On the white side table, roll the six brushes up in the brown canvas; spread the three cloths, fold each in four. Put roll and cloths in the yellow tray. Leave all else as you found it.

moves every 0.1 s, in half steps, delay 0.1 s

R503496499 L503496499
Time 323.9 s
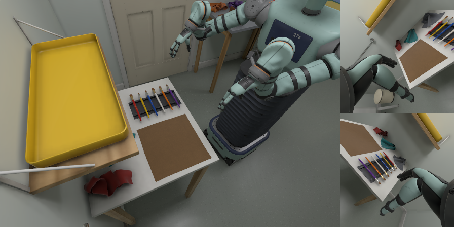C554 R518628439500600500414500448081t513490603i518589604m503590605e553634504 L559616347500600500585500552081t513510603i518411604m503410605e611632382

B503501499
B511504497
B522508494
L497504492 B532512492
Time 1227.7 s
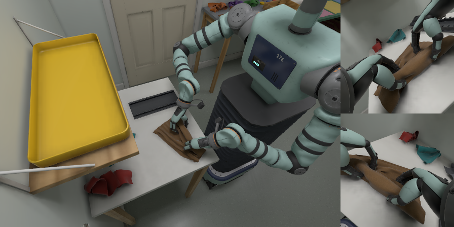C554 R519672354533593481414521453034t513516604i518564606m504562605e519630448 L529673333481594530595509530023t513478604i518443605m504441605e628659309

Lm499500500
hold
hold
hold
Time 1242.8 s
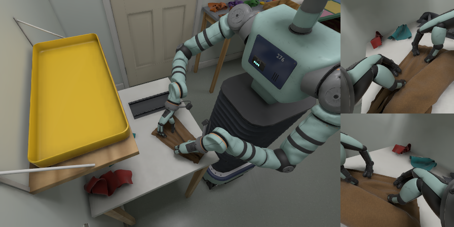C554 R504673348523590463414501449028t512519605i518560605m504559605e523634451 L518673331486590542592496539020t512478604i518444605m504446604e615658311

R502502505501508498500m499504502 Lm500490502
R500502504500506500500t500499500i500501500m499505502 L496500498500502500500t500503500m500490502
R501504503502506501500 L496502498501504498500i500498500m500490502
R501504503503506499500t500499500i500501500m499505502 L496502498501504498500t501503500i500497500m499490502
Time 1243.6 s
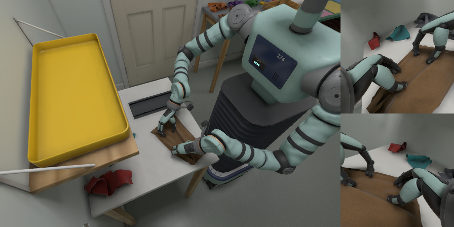C554 R504673349520590461410501457033t512517604i518562606m504562605e526637451 L517673330489589543594495534033t513483604i518438605m504437604e613656309

R499504502501506498500 L496502500
R501504503503506499500t500499500i500501500 L496502498499504497500t500503500i500497500m499489502
R501504503503506499500m498505502 L496504498m499490502
R501504503501504498500t501498500i500501500m499505501 L498504499500502500500t500503500i500497500m499489501
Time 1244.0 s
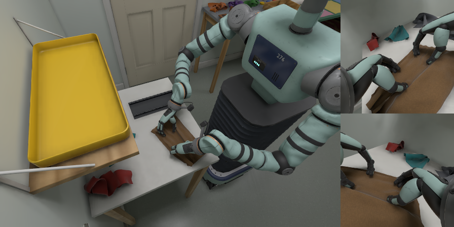C554 R504673349518590460408501461035t512516604i518563606m503564605e527638450 L516673330491590543595495531040t513487604i518435605m504433605e612656308

R500504504501504498500i500501500 L497504501500504500500
R500506504501506498500i500501500m499505501 L496504500t500503500i500497500m498489501
Rt500499500i500501500m499505501 L496504498500502500500
R500504504501504498500t500499500i500501500 L498504499500504500500t500503500i500498500m498490501
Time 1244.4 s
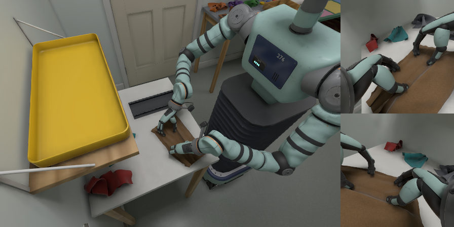C554 R504673349517590459407501464038t513514604i518564606m504566605e528639450 L516673330491590543595496529046t513489604i518432605m504429605e611655307

R498504504501506498500i500501500 L498504499
R498504504t500498500i500501500m498505502 L496504500501502498500t500503500i500497500m499490501
R500504504503504499500i500501500 L496504500501504498500
R500504504503506499500i500501500 L496504500500504500500t500503500i500497500
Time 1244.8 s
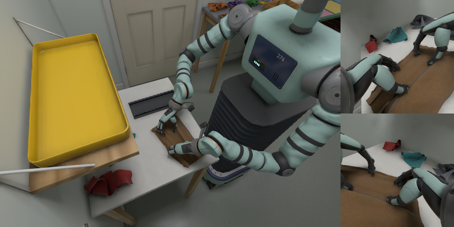C554 R504673350516590459406501466040t513514604i518565606m504567605e528640450 L515673330491590543596496527051t513492604i518429605m503426605e611655306

Ri500501500m498504501 Lm499491501
R498506504501504498500t500499500i500502500m498504501 L497504501501502498500t500503500i500498500
R500506504501504498500i500501500 L496504500501504498500t500503500i500498500m499491501
R500506504501506498500t500498500i500501500m498505501 L496506500500504500500t500503500i500498500
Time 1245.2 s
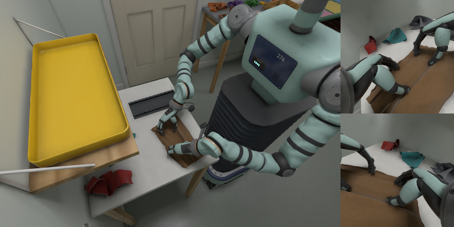C554 R504673350515590458405501469042t513513604i518566606m504568606e529640450 L515673330491590543597497525056t513494604i518427605m504424605e611655306

Lt500503500i500498500
R500506504501504498500m498504501 L497506501501502498500
L497504501
hold
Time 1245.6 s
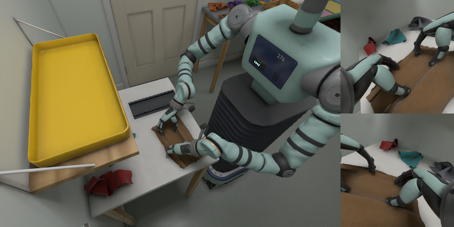C554 R504673351513590458404501472044t513512604i518567605m504569605e530641450 L514673330491590543597499523061t513497604i518425605m504422605e610654305

Rm498502501 Lm498494500
Lm498495500
hold
Lm498496500
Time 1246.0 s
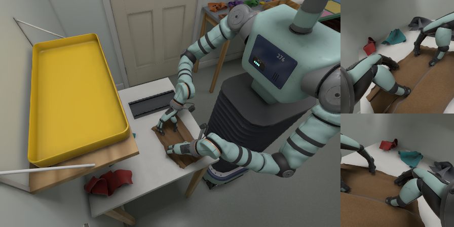C554 R504673351513590458404501472044t513511604i518567605m504569605e530641450 L514673330491590543597498523061t513497604i518425605m504422605e610654305

Rm498502500 Lm498497500
Lm498497501
Ri500501500 Lm498498501
R501504503500502500500 L500504500500500500500
R501506503501502503500m498501501 L502506501m498498501
R501506503501500503500 L502506501500500500500m498498501
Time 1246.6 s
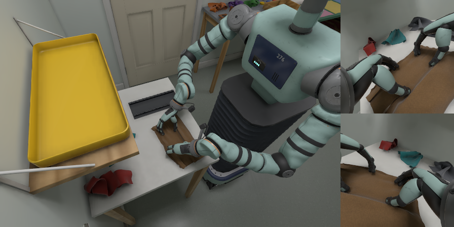C554 R504673351513590457404501473044t513511604i518567605m503569605e530641450 L514673330491590543597499523061t513497604i518425605m503423605e611654305

R501506503501500503500 L502506501499502502500
R501506503499500502500 L502508501m498499500
R501506503499500502500t499498500i500501500m498502502 L502508501500500500500t500501500i500499500
R503506504 Lm499499500
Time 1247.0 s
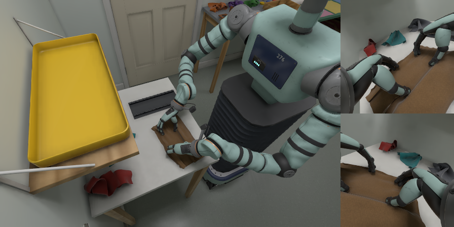C554 R504673351510590457404497472044t513511604i518568605m503568605e531642450 L514673330489590543598502522061t513497604i518425605m503422605e612655305

Rt500497500i500502500m499503501 Lt500502500i500498500m499498501
Rm499503501
R503506504t500497500i500502500m499504501 L502504501t500503500i500498500m499498501
Rt500497500m499504501 L504506502t500502500
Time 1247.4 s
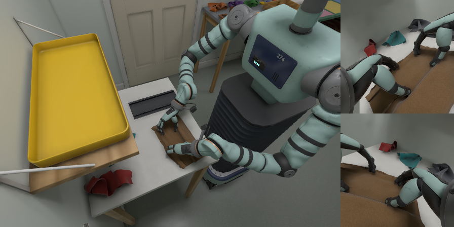C554 R504673351509590457404496472047t513510604i518569605m503569605e531642450 L514673330488590543597503522063t513498604i518423605m503422605e612655305

R504506502502498496500t499496500i500502500m499505501 Lm499497501
L504506502t500501500i500499500
Rt499496500i500502500m499505501 Lt500502500i500498500
R501506503 L502506501m499498501
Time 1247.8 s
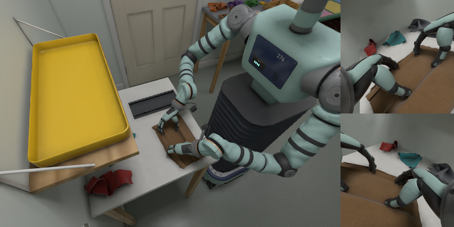C554 R505673351509590457404496471052t513507604i518571606m503572605e531642451 L514673330488590542597503522066t513500604i518422605m503420605e613655305

Rt500497500i500502500m499506501 L502506501m498497501
R502506501501498498500 L504506502
R504506502t500497500i500502500m498507500 L504506502502498496500t500501500i500499500
hold
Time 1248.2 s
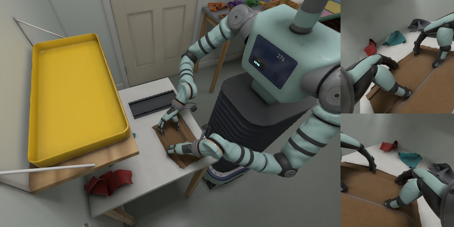C554 R505673351510590457404496471056t513504605i518573606m504573605e531642451 L515673330488590542597503522069t513501604i518420605m504419606e613655305

Rt499497500i500502500m498507500 L502506501t500502500i500498500m498497500
R501504503
Rt499497500m498507501 L502506501t500503500i499498500m498497500
R502504501501498498500 L504506502
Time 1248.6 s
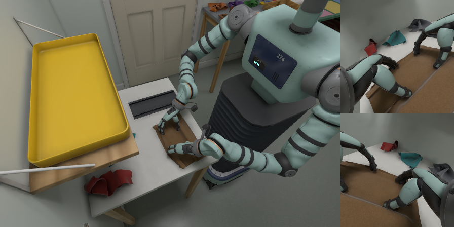C554 R506673352510590457405496470061t513502605i518575606m503576605e531642451 L515673330487590543597503523072t513503605i518418605m504418605e613655306

R502504501i500502500m498506501 Lt499503500m498496500
hold
Ri499500500m499503501 L503504499
Rt500505500i499496500m500498500 Lm498498501
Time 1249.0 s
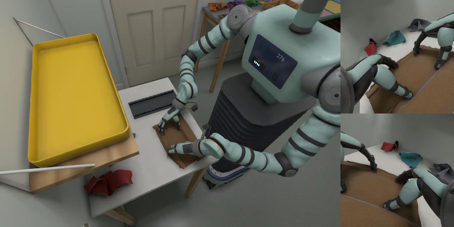C554 R506673352510590457405496470064t512500605i518576606m503578605e531642452 L516673330487590543597503523077t513506605i517417605m503416605e614656306

Rt501509500i499494500m500497500 L500504500499500497500t500499500
R502504501i500495500m500497500 Lm498499501
R502504501i500496500m500495500
Ri500497500m500494501 Lm498499500
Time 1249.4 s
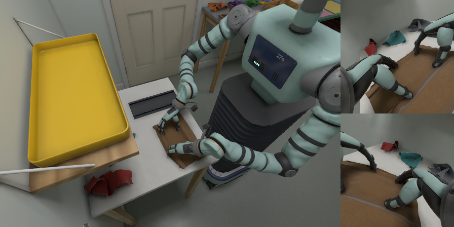C554 R506673352510590457405496470055t513507605i517571606m504578605e531642452 L516673330487590542597503523076t513505605i517417605m503416605e614656306

hold
Rm499494501
Rt499500500
Rt499499500m499494500
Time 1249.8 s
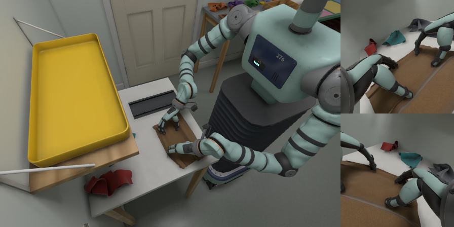C554 R506673352510590457405496470051t513509605i517569606m504576605e531642452 L516673330487590542597503523076t513505605i517417605m503416605e614656306

R503504499503500495500 L501504498502500496500m498500501
R503504499502500492500i500501500m499495500 L501504498501500494500
R503502499502500492500t500499500i500503500 L500504500502500492500
R501502498503500490500t500499500m499496501 L500504500502500492500m498501501
R501502498503500490500 L500504500503500490500t500499500m499501500
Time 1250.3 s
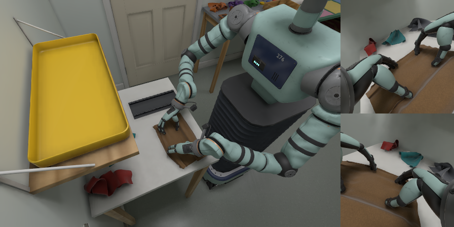C554 R506673352513590458405499470051t513508605i517570606m504575605e531642451 L516673330489590543597501523076t513505605i517417605m504416605e613655306

R501502498503500490500m499496501 L500502500503500490500
R501500498504500491500 L500502500502500492500t500497501i500503501m500502501
R501500498504500491500m499497501 L500500500502500492500t500492501i500507501m500504501
R501498498502502492500t500502500i500499500m499499500 L501498498502500492500t500486501i500511501m500506501
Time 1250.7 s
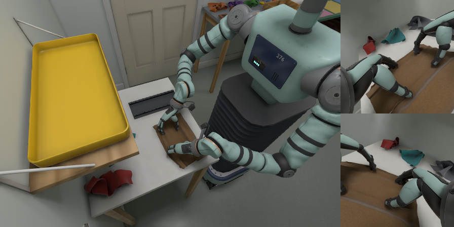C554 R505673352517590460405505470052t513508605i517571606m504574605e529641450 L515673330493590544597497523075t513504605i517418605m504416605e611655305

R500494500501502494500t500508500i500496500m499498500 L500494500t500484501i500510501m499507501
R500490500503500495500t501512499i500492500m500496500 L498490499501500494500i500507500
R497486501503500495500t500499500i501500500m500498500 L499486497t500510499i500493499m499500500
R497484501i500502500m500499500 L500484496501498498500t500513498
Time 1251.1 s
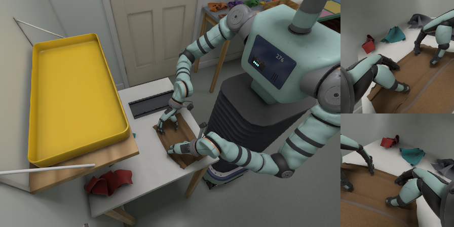C554 R505672351521590461405509471043t513514605i517568606m503571605e528640449 L515672330497590544597492523051t513488606i517429607m504422606e609654304

R497486501t500499500i500498500m500499500 L500486496i500496499m500501499
R496488500t500504500i500493500m500493500 L498488495498500499500t500500499i500507500m500508500
R491492500504498502500t500510500i500490500m500488500 L495490493496500498500t500491500i500511500m500512500
R487494500506494505500t500504500i500498500m500498500 L494492490492498498500t500489500i500511500m500512500
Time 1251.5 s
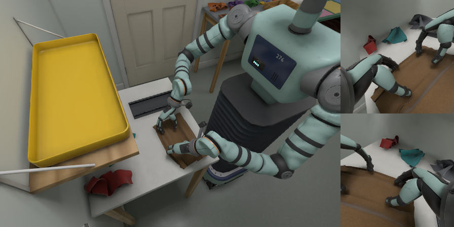C554 R504669351522589461405511471042t513513605i518565606m504569605e527638449 L514669329497590544597491524064t513500605i517425606m503423605e607653303

R483492498510492507500t500499500i500498500m500499500 L493494487487496498500t500490500i500510500m500512500
R480492499511492510500t500503500i500497500m500496500 L491494487485496499500t500491500i500510500m500511500
R479494498513490511500t500505499i500494499m500496499 L490494484482496500500t500490500i501506500m500505500
R479494498514488512500t500501500i500498500m500499500 L489494481480494499500t500500499i500502500m500501500
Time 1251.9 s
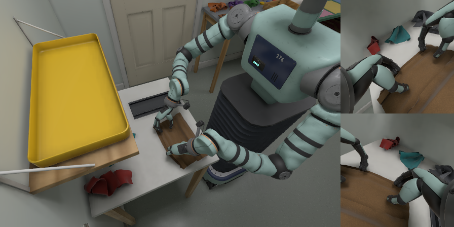C554 R500668351519593468406508467033t513517605i518561606m504563605e524635447 L512668326497593536596492526038t513488605i517438606m503438605e604651303

R479494498515488514500t500501500i500499500m500499500 L488494483480494499500t500495499i500506499m500503499
R479494498515488514500t500506499i500496499m500498500 L490494484482496500500t500497500i500501500m500502500
R480494499514488512500t500501500i500501500 L492496485482496500500t500496500i500503500
R485494499512490508500i500501500 L495496488485496499500t500501500i500498500
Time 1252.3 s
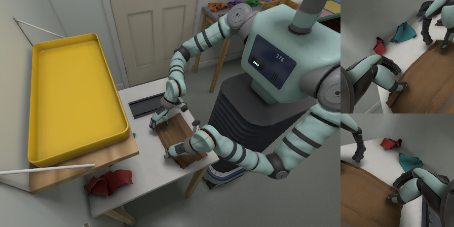C554 R494668351512597481409504459025t513520604i518557605m504560605e520631443 L509668321497597522595496531027t513482604i517443605m503442605e601650302

R489496499508494506500 L496496491489496499500t500498500i500499500
R494496499504496504500 L498496495494498499500
Lt500498500
R502498501
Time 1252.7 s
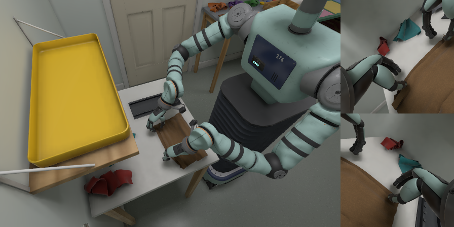C554 R491667351508599488411502454025t513521604i518558605m504558605e519629441 L508668318497599514594498534026t513480604i518442605m503442605e599649302

hold
Rt500498500i500502500m500501500 Lt500501500i500499500m500499500
R502498501499494502500t500496500i500505500m500504500 L502498501499504502500t500504500i500496500m500496500
R502498501499488502500t500496500i500504500 L502498501497510501500i500496500
R502496501501482503500e489486508 L502498501497516501500
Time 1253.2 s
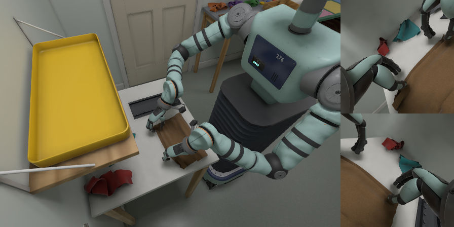C554 R491668351508599488413501451030t513518604i518561605m504560605e518629442 L508668318497599513595499531029t513482604i518440605m503440605e599649302

R501496503501478503500 L504496502499520502500
R501496503501476503500 L504496500497522501500
R502498501501474503500 L502496501497524501500
R504498502501472503500 L502498501497524501500
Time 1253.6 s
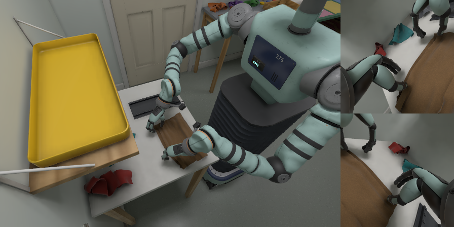C554 R491668351508599491423500437033t513517604i518562605m504562605e517626444 L508668319498599511599500516033t513483604i518438605m503438605e600648298

R504496502501470503500 L504498500497526501500
R501496503501468503500 L504498502497528501500
R501498503501466503500 L504498502497530501500
R501498503501466503500 L504498500497530501500
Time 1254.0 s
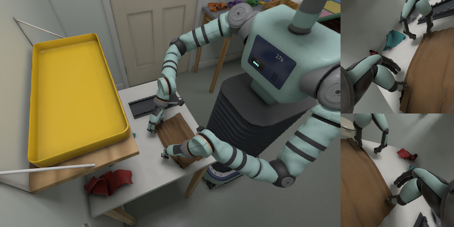C554 R491668352507600493440499420033t513517604i518562605m504562605e515623446 L509668319500600509600500495033t513483604i518438605m503438605e600645294

R504498502499466502500 L504496500496530503500
R504498502500466504500 L504496502496530503500
R502496501500466504500 L504498502497530501500
R501498503501464503500 L504498502497532501500
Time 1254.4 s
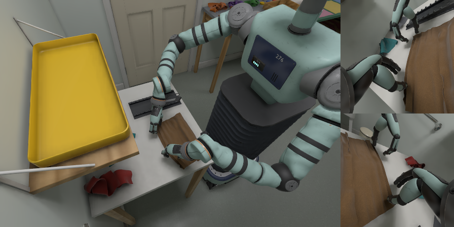C554 R491668352506600495463498407033t513517604i518562605m504562605e513621447 L509668319500600506596501472033t513483604i518438605m503438605e600643291

R503500504501464503500 L504498500497530501500
R504498502501466503500 L504498500497530501500
R504498502501468503500 L504498502497528501500
R504498502503470504500 L502498501497526501500
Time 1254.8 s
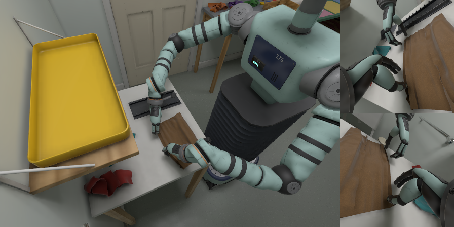C554 R491668352505600497489498401033t513517604i518562605m504562605e512618446 L510668319501600504587501450033t513483604i518438605m503438605e598640288

R501498503503470504500 L504498502497526501500
R501498503501472503500 L504498500497526501500
R504498502499474502500 L504498502497522501500
R504500502501478503500 L504498502497520501500
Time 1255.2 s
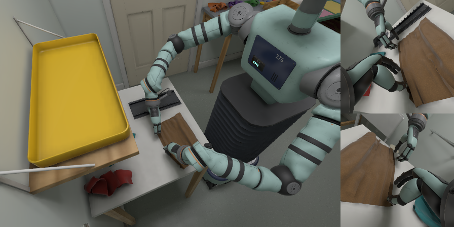C554 R491669353503600499511499401033t513517604i518562605m504562605e512618444 L510669318501600501575501434033t513483604i518438605m503438605e596637287

R502500501501480503500 L502498501499518502500
R502498501501482503500 L502498501499514502500
R504498502501486503500 L504498502497512501500
R504500502500492500500 L504498502498508499500
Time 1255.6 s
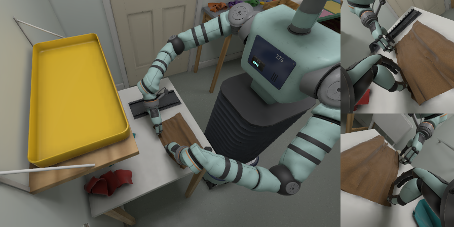C554 R491669353501600500526500403033t513517604i518562605m504562605e512618441 L510669319500600500566500425033t513483604i518438605m503438605e595636287

R502500501500494500500 L502498501500506500500
R501502503 L502500501
R502502501 L502504501
R502506501 L502506501
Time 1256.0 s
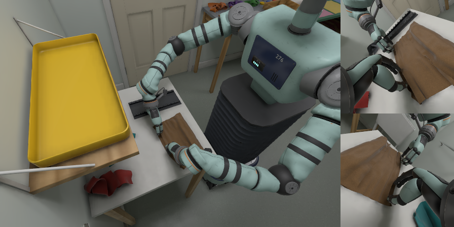C554 R491670353501600500530500405033t513517604i518562605m504562605e512618440 L510670319500600500563500423033t513483604i518438605m503438605e594636287

R502508501 L502508501e499508511
R502508501 L502510501
R504510502 L502510501
R502508501 L502508501
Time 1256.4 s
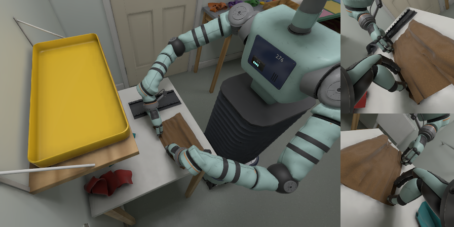C554 R491673353501600500530500405033t513517604i518562605m504562605e513619440 L510672319500600500563500423033t513483604i518438605m503438605e595637288

R502504501 L502504501
R502500501 L502502501
hold
R502500501
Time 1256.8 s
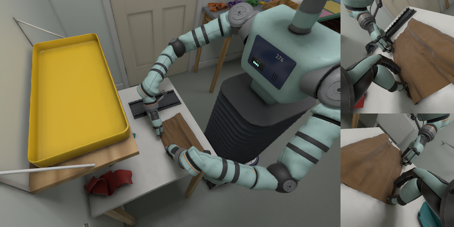C554 R491674353501600500530500404033t513517604i518562605m504562605e513620439 L510674319500600500563500423033t513483604i518438605m503438605e595638289

Ri500501500
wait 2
L502498501
L502500501
R502502501
L503500499
hold
Li500499500
Rt500501500m500499500 L502502501t500499500i500501500m500501500
R502502501t500505500i500496500m500496500 Lt500495500i500505500m500505500
R503502499 L499500502
R504502497m500496500 L498500504i500505500m500505500
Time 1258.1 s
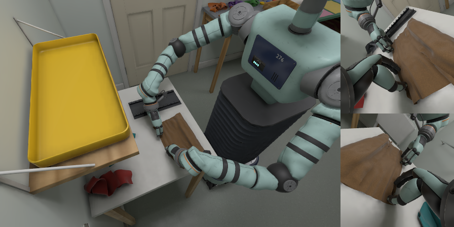C554 R491674353501600500530500404031t512517604i518561605m504561605e513620439 L510674319499600500564500423031t512483604i517439605m503439605e595638289

R502504496t500504500i500496500m500496500 L498502504t500496500i500505500m500505500
R502502496t500504500i500496500m500496500 L498502504t500496500i500505500m500505500
Rt500504500m500496500 L498500504i500506500m500505500
R502504496t500504500i500496500m500496500 L498500504t500496500i500506500m500506500
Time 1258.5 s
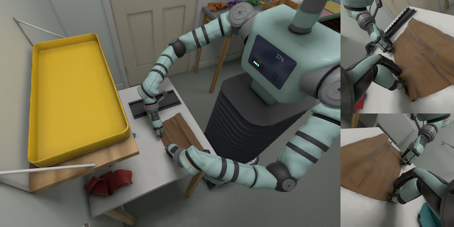C554 R492674352501600500530500404022t512522604i518557605m504556605e513620438 L510674320499600500564500423021t513478604i517444606m503445606e594638289

Rt500504500i500496500m500496500 L498502504t500496500i500506500m500506500
R504502497t500504500i500496500m500495500 Lt500496500i500507500m500506500
R504504497t500504500i500496500m500495500 L499502502t500496500i500507499m500506499
R502504496t500504500i500496500m500495500 L498502504t500496500i500507499m500506499
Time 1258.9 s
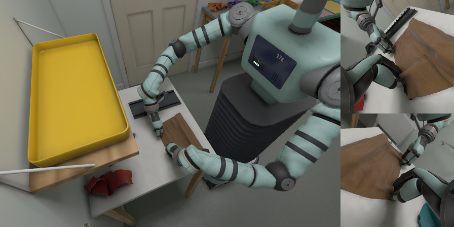C554 R492674351501600500530500404014t512526604i518554605m504551605e513621437 L509674320499600500564500423011t513474604i518449606m503452606e593638290

Rt500504500i500496500m500495500 L498502504t500495500i500502499m500506500
R503504499t500505500i500496500m500495500 Lt500495500m500505500
R504504497t500505500i500495500m500495500 L499500502t500495500m500505500
R504504497t500505500i500495500m500495500 L498500504t500495500
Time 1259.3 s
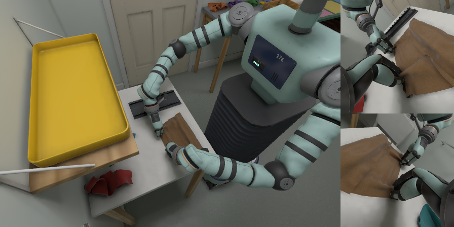C554 R492674350501600500530500404005t512530605i518550605m504545605e513621437 L508674321499600500564500423001t513469605i518453606m503459606e593638290

R503504499t500505500i500495500m500495500 L497502505t500494500
R502504501t500506500i500495500m500495500 Lt500493499
R502504501t500505499i500494499 Lt500493498i500504499m500504498
Rt500502499i500493498 Lt501488495i499508497m501506497
